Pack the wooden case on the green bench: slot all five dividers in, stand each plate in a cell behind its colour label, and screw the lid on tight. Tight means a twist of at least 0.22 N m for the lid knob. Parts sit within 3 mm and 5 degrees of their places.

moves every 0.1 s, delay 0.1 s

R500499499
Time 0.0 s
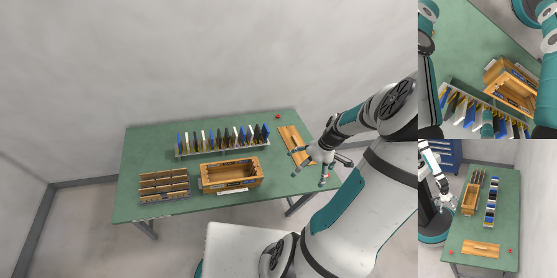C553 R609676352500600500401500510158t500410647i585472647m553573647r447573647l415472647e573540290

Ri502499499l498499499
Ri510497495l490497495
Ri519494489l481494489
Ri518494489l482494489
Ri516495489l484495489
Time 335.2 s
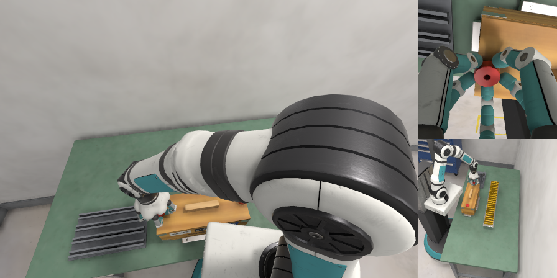C553 R459667299500600500580500441032t500476647i523492646m514519646r486519647l478492647e527535267

R501500500500538500500t500501500i500501500m499499500r502497499l502501499
R501500500500547500500t500505498i496503497m496495497r504492496l507502497
R501499499500551500500t500508497i491504495m493491495r507488494l512503495
R501499500500552500500t500509496i489505494m493490494r508487493l514503493
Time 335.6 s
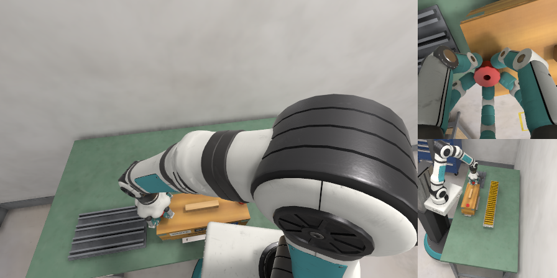C553 R459668299500600500550500413031t500476647i521492647m514519647r487520647l478494647e527535267

R501499500500552500500
R501499500500553500500
R501499500500553500500m493492495l512503494
R501499500500552500500
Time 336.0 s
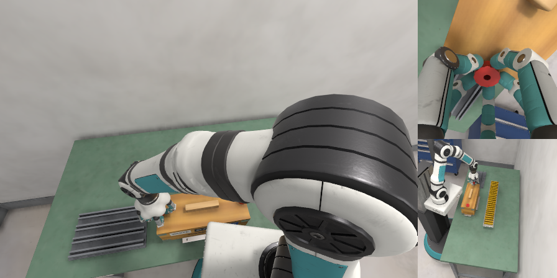C553 R459668299500600500464500407028t500478646i520492646m513517646r489519647l479494646e527535267

R501499500500552500500
R501499500500552500500
R501499500500552500500
R501499500500552500500
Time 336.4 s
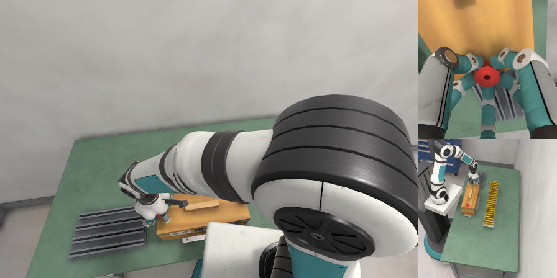C553 R459668299500600500408500460028t500478646i520492646m513517646r489519647l479494646e527535267

R501499500500552500500
R501499500500553500500
R501499500500553500500r506487494
R501499500500552500500
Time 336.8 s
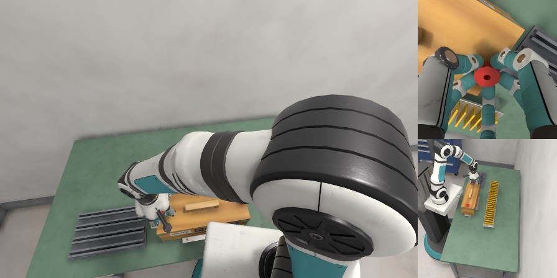C553 R459668299500600501407500537028t500478646i520492646m513517646r489519647l479494646e527535267

R501499500500552500500
R502499500500552501500
R502499500500552501500
R501499500500552500500
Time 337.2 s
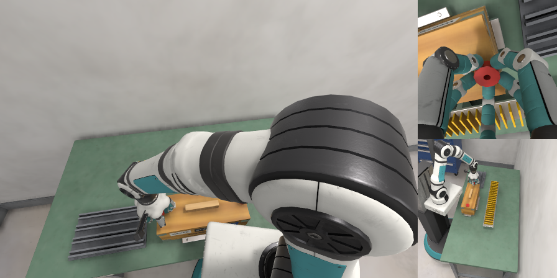C553 R459668299500600500461500592028t500478646i520492646m513517646r489519647l479494646e527535267

R501499500499553500500
R501499500500553500500
R501499500500552500500
R501499500500552500500
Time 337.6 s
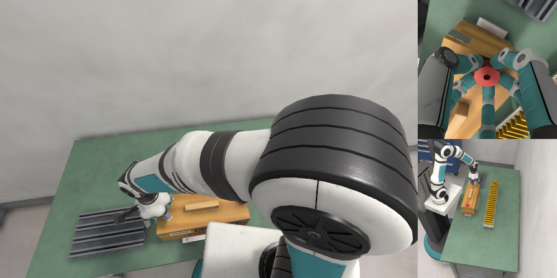C553 R459668299500600500539500592028t500478646i520492646m513517646r489518647l479494646e526535267

R501499500500552501500
R501499499500552500500
R501499499500552500500i491506495r505486493
R501499500501549500500
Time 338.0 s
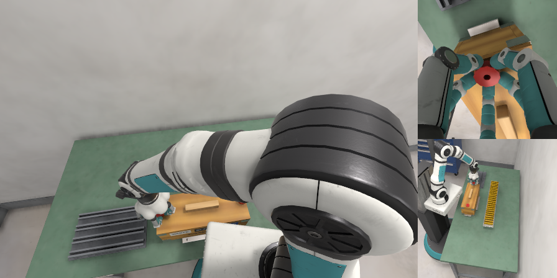C553 R459668299500600500593500538028t500478646i520492646m513517646r489519647l479494646e526535267

R501499500501541500500
R501499500500529500500
R501499500500514500500t500506497i492505496m495493496r505488494l510503495
Rt500505498i494504497m496495497r504490495l509503496
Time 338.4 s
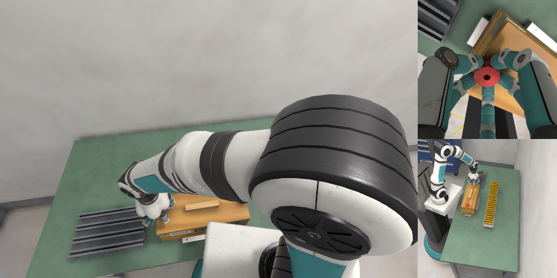C553 R459668299500600500598500478028t500478646i520493646m512517646r488518647l479494646e526535267

hold
hold
Rt500503499i497502499m498497499r502494498l505502498
R501499500500499501500t500501500i499500500m500499500r500499500l501500500
R501499500500487500500t500499500i501500500m501500500r500501500l499500500
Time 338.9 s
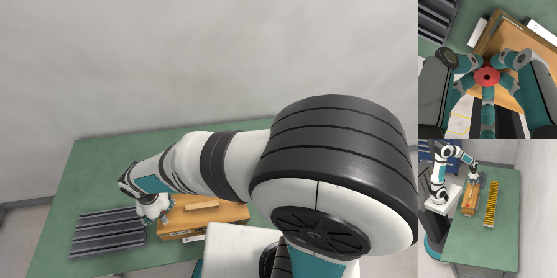C553 R459668299500600500597500475029t500477646i521492646m513518646r488519647l479494647e526535267

R501500499500472500500m500500499
R501500499500459500500t500499499i501500499m501501499r500501499l499500499
R501499500500451500500i501499500r499501500
R501499500500448500500t500498500i502499500m502501500r498502500l497499500
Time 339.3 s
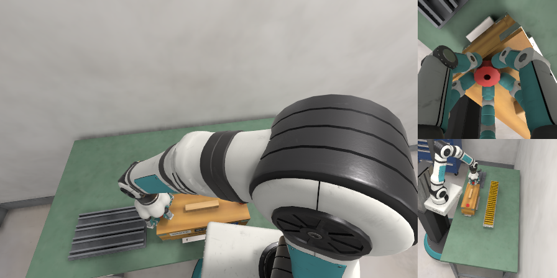C553 R459668299500600500598500522032t500475646i522492646m513520646r487520647l477493647e527535267

R501499500500448500500t500498500i502499500m502501500
R501499500500448500500t500499500m501501500
R501499500500448500500m501501500r498502500
R501500499500448500500i501500500m501501500
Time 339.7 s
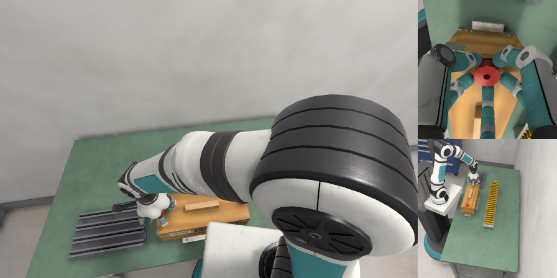C553 R459668299500600500553500585036t500474646i524491646m515520646r486522647l475492647e527535267

R501500499500447500500t500499501r499500500
R501499500499447500500
R501499500499448500500i501500501m500501501
R501499500500448500500
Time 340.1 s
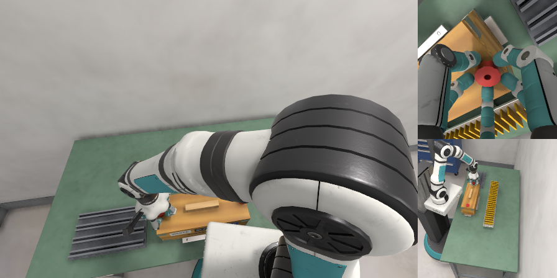C553 R459668299500600500476500597038t500473647i525491646m516521646r484522647l475492647e527535267

R501499500500448500500
R501499500500448500500
R501500500500448500500
R501500500500448500500
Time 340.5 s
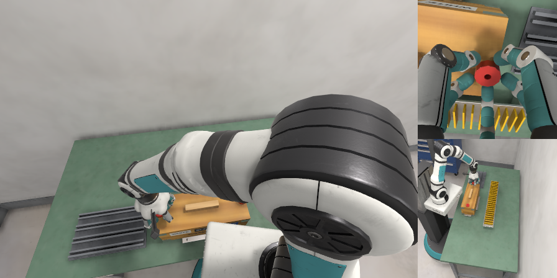C553 R459668299500600500414500552038t500473647i526491647m516522647r484522647l475492647e527535267

R501499499500448500500
R501499499500448500500
R501499500500448500500
R501499500500448500500
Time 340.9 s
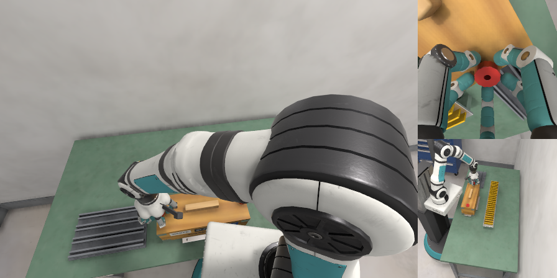C553 R459668299500600500403500475038t500473647i526491647m516522647r484522647l475492647e527535267

R501499500500447500500
R501500500500447500500
R501500500500448500500
R501499500500448500500
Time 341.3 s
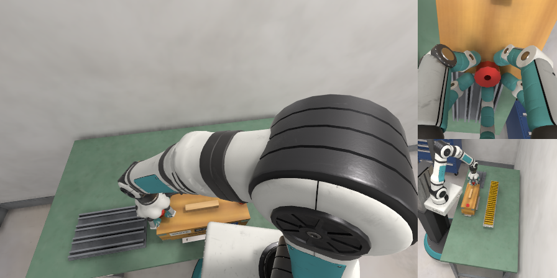C553 R459668299500600500442500419038t500473647i526491647m516522647r484522647l475492647e526535267

R501499499500448500500
R501499499500448501500
R501499500500448501500
R501499500500448500500t500502500i499501500m499499500r501498500l501500500
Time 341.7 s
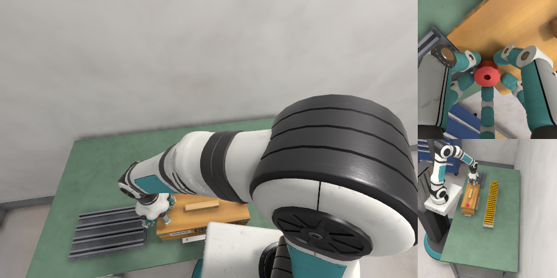C553 R459668299500600500526500404038t500473647i526491647m516522647r484522647l475492647e527535267

R501499500500454500500t500505500i495502500m497496500r503495500l505501500
R501499500500462500500t500506500i494502500m497495500
R501499500500475500500t500506500i494502500m497495500r504495500l506502500
R501500499500489500500t500501499i494502499r501499499l503501499
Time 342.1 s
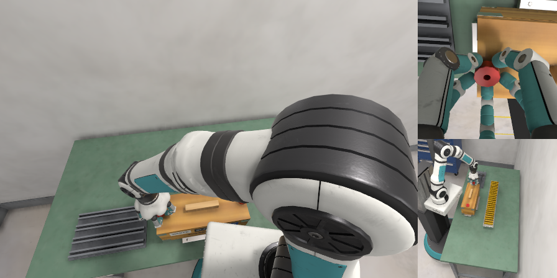C553 R459668299500600500576500435032t500476647i522493647m514519647r486519648l477492647e527535267

R501500499500507500500t500503498i497501498m498497498r503497498
R501500500500525500500t500507497i493502496m495493496r506493496l507503496
R501500500500538500500t500510496i489504494m492490494r508489494l511504494
R501499500500547500500i490504495m493491495r506490495l510503495
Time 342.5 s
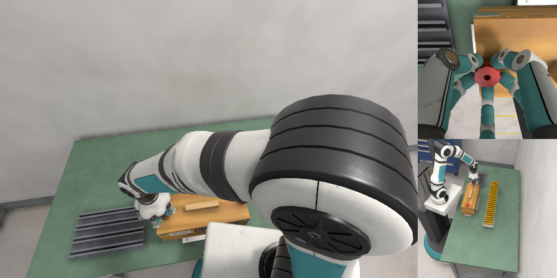C553 R459668299500600500565500424029t500478647i520493647m513518647r487519647l479493647e526535267

R501499499500551500500t500509496i489505495m492490494r506488494l511502495
R501499499500552500500t500510495i488506494m492489493r507487493l512503494
R501499500500553500500m491489493l513503494
R501499500500553500500
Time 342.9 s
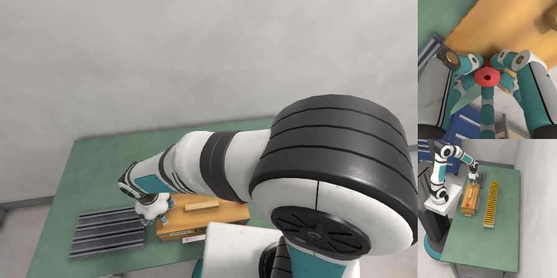C553 R459668299500600500494500400028t500478647i520493647m513518647r487518647l479493646e526535267

R501499500500552500500r507487493
R501499500500552500500
R501499500500552500500
R501499500500552500500
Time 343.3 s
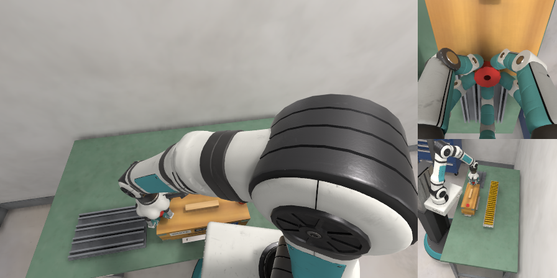C553 R459668299500600500425500434028t500478647i520493647m513518647r487518647l480493646e526535267

R501499500500552500500
R501499500500552500500
R501499500500553500500
R501499500500553500500
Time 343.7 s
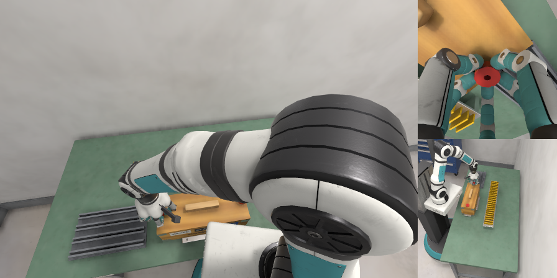C553 R459668299500600500400500507028t500478647i520493647m513518647r487518647l480493646e527535267

R501499500500552500500
R501499500500552500500
R501499500500552500500
R501499500500552500500
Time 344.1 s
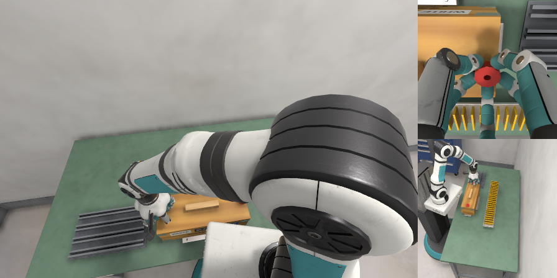C553 R459668299500600500435500576028t500478647i520493647m513518647r487518647l480493647e527535267

R501499500500552500500i488506493r506486492l512503494
R501499500500552500500
R502499500500553500500
R502499500500553500500
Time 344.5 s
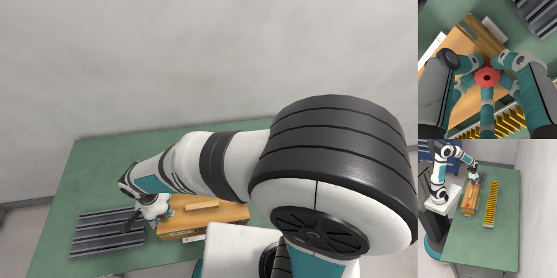C553 R459668299500600500498500600028t500478647i520493647m512518647r487518647l480493647e526535267

R502499500500552500500
R502499500500552500500
R502499500500552500500
R501499500500552500500
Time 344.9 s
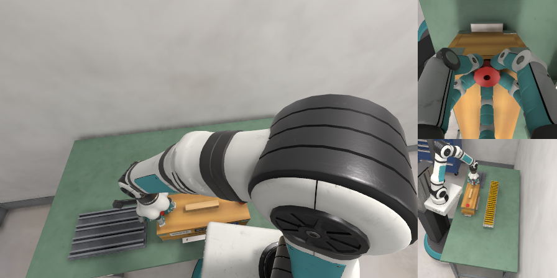C553 R459668299500600500577500564028t500478647i520493647m512518647r487517647l480492647e527535267

R501499499500552500500
R501499499500549500500m493488493r507487493
R501499499500541500500
R501499499500529500500
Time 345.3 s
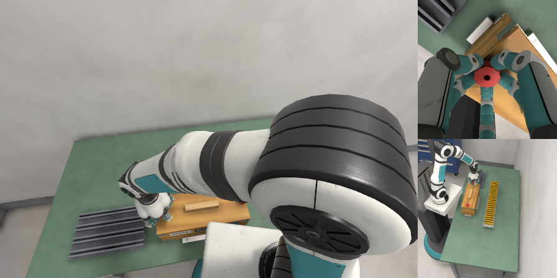C553 R459668299500600500600500495028t500478647i520494647m512518647r487517647l480492647e526535267

R501499500500514500500
hold
hold
R501499499500500500500t500509496i491504495m495490495r505490495l510503495
R501499499500499500500t500503498i496502498m498496498r502496498l504501498
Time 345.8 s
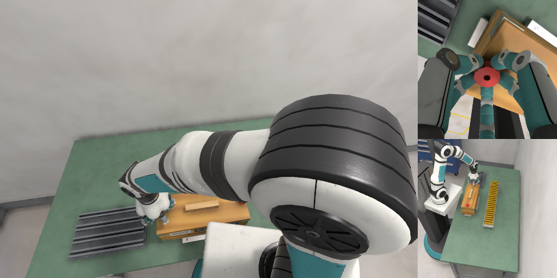C553 R459668299500600500597500476028t500478647i520494646m512518647r487517647l480492647e526535268

R501499499500487500500t500499500i500500499m500501500r499500500l499500500
R501499500500472500500i501500500r500501500
R501499500500459500500t500499500m501500500r500501500l499500500
R501499499500451500500i500499500m501500500r500501500l499500500
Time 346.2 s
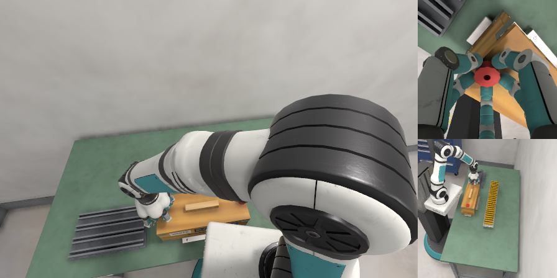C553 R459668299500600500600500504032t500476647i521494647m513520647r485518647l478491647e526535267

R501499499500448500500t500497500i502499500m502501500r499502500l498500500
R501500500500448500500t500496500i503498500m503503500r498503500l496500500
R501500500500448500500t500497500i503498499m502503500l497500500
R501499500500448500500m501502500
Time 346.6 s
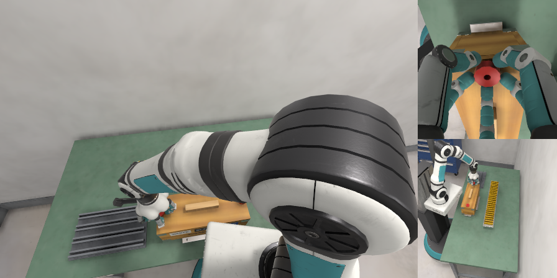C553 R459668299500600500568500573037t500473647i524492647m515521647r484521647l475491647e526535267

R501499500500448501500
R501499500500448501500m500500499r500501499
R501499500500448500500
R501499500500448500500t500501500
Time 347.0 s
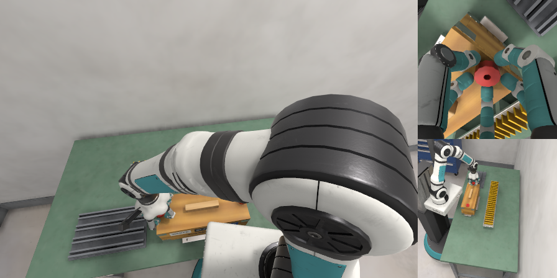C553 R459668299500600500496500600039t500472647i526491646m515522647r484522647l474491647e526535267

R501500500500448500500
R501500500500448500500
R501499499500448500500
R501499499500448500500
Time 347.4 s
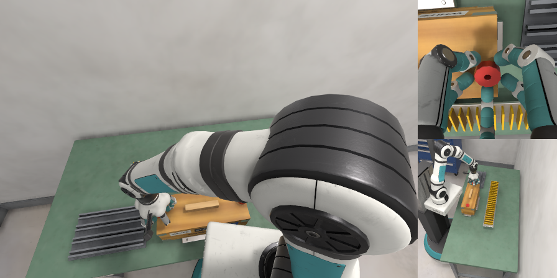C553 R459668299500600500426500567038t500473647i526491646m515522646r484522646l474491647e526535267

R501499500500448500500
R501499500500448500500
R501499500500448500500
R501499500500448500500
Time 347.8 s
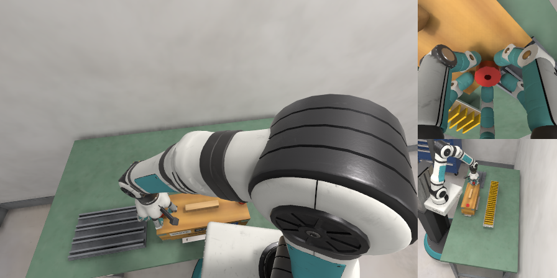C553 R459668299500600500400500495038t500473647i526491646m515522646r484522646l474491647e526535267

R501499500500448500500
R501500499500448500500
R501500499500448500500
R501499500500448500500
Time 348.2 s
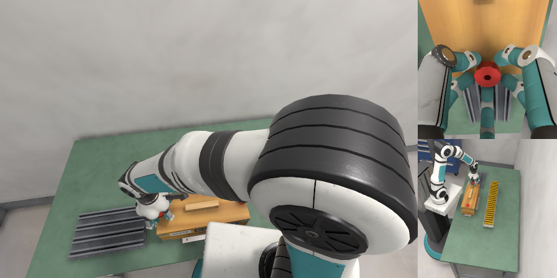C553 R459668299500600500433500425038t500473647i526491646m515522646r484522646l474491647e526535268

R501499500500448501500
R501499500500448501500
R501499500501448500500
R501499500501448500500
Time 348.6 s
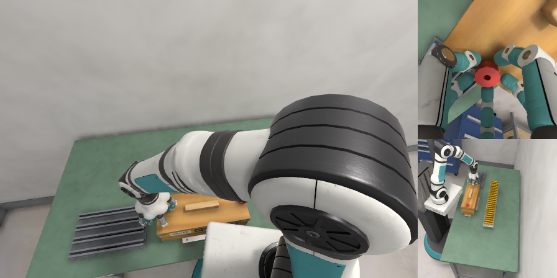C553 R459668299500600500506500400038t500473647i526491646m515522646r484522646l474491647e526535267

R501499499500448500500t500502499m501500500l501501499
R501499499500454500500t500505499i497501500m499497500r502497500l505502499
R501500500500462500500t500506500i496501501m498496501l505502500
R501500500500476500500i496501500r503496500
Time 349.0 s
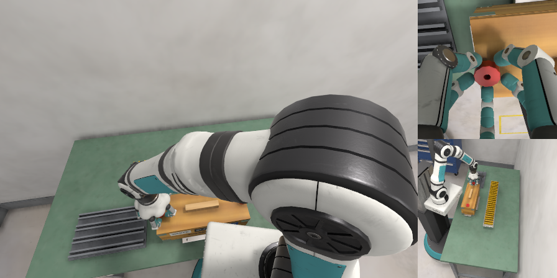C553 R459668299500600500571500429035t500476646i525492646m515521646r485521646l477492646e526535267

R501499500500490500500t500499500i495502500m497496500r503496500
R502499499500508500500i495502499m499499499r503496500l499500499
R501500500500525500500i495502500r500500499
R501500500500539501500t500504498i498501498m497497498r502498498l504502498
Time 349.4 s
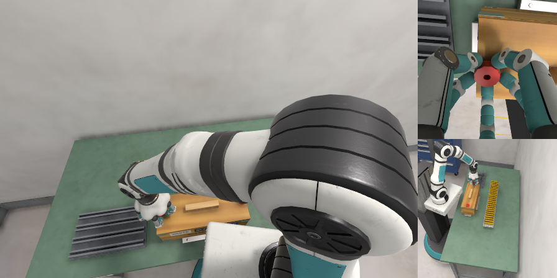C553 R459668299500600500574500432031t500476647i521493647m514519647r487518647l477492647e526535267

R501499500500548501500t500508497i494503496m494493496r504493496l510503496
R501499499500551500500t500511496i490504494m492489494r507489494l514504494
R500499499500552500500i489504494m492489494r507488494l514504494
R501499500500552500500l513504494
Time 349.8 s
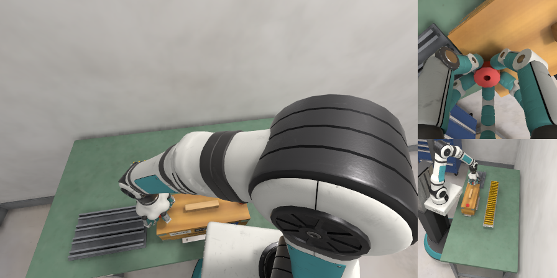C553 R459668299500600500511500401029t500478646i520493646m514518646r488519646l479493646e526535267

R501499500500552500500m491489494
R501499500500552500500i490505495
R501499500500552500500
R501499500500552500500
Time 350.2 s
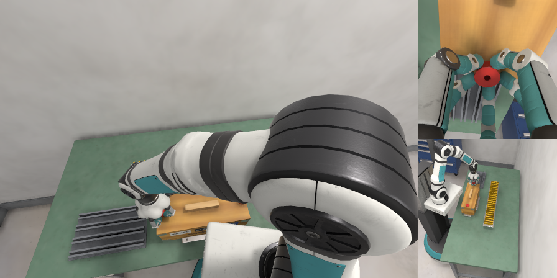C553 R459668299500600500446500416028t500478647i520493646m514518647r489519646l479494646e526535267

R501499500500552500500
R501499500500552500500
R501499500500552500500
R501499500500552501500
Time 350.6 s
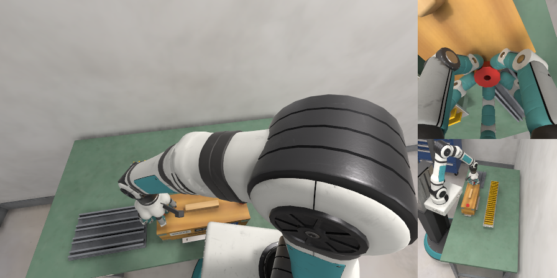C553 R459668299500600500401500489028t500478647i520493646m514518647r489519646l479494646e526535267

R501499500500552501500
R501499500500553500500
R501499500500553500500
R501499500500552500500
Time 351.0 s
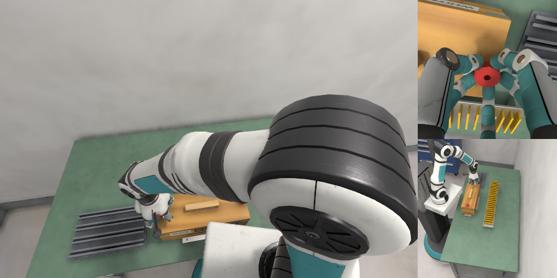C553 R459668299500600500417500555028t500478647i520493646m514518647r489519646l479494646e526535267

R501499500500552500500
R501499500500552500500i491506495m491489493r504488494l513503494
R501499500500552500500
R502499500500552500500
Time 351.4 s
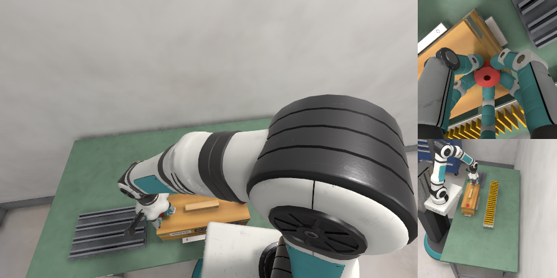C553 R459668299500600500481500598028t500478647i520493646m513518647r489519646l479494646e526535268

R502499500500552500500
R502499500500547500500
R501499500500539500500
R501499500501525500500
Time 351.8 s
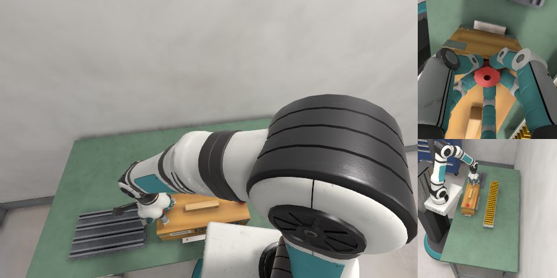C553 R459668299500600500553500585028t500478647i519491646m515516646r490519646l479495646e526535268

R501499500501511500500i492510496m488493494r501486495l514498494
Ri493512496m487494494r499485495l515497494
hold
Rt501509495i493512495m486494494l515496493
